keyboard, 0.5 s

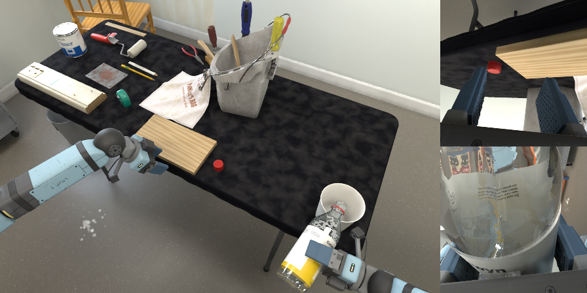R 194 710 209, -89 -3 46, 5 99 16, 73. L -208 724 490, 53 82 22, -39 0 92, 57. Camera 829, -2 80 60, 100 3 0

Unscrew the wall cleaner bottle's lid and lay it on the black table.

R> r5 s1 k2 j2 x6
